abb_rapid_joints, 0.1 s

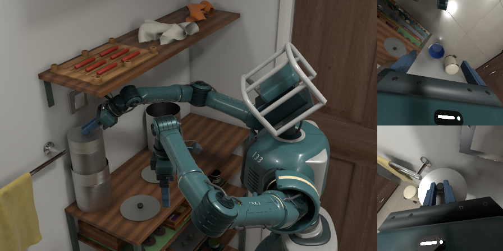R joints 98 32 -80 74 -119 60 38, 714 -163 324, 80 13 -58, 16 -99 0, 19. L joints 127 44 -96 107 -58 101 -115, 380 171 329, 0 0 -100, 0 100 0, 110. Torso joints 392. Base. Camera 224 1253 1176, 7 -86 -50, -100 -7 -2
T_ROB_R: MoveAbsJ [97.7,31.6,-80.3,73.8,-118.7,59.9,38.4], vmax, fine, tool0;
T_ROB_R: g_MoveTo 18.7;
T_ROB_L: MoveAbsJ [127.0,43.7,-95.5,107.0,-58.4,101.2,-114.8], vmax, fine, tool0;
T_ROB_L: g_MoveTo 110.0;
Set_torso [392.3];
Set_base [0.0,0.0,0.0];

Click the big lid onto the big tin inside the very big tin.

T_ROB_R: MoveAbsJ [95.3,33.1,-82.2,76.6,-121.5,57.0,41.6], vmax, fine, tool0;
T_ROB_R: g_MoveTo 0.0;
T_ROB_L: MoveAbsJ [127.1,43.9,-95.5,107.3,-58.3,101.1,-114.6], vmax, fine, tool0;
Set_base [0.1,-0.1,0.0];
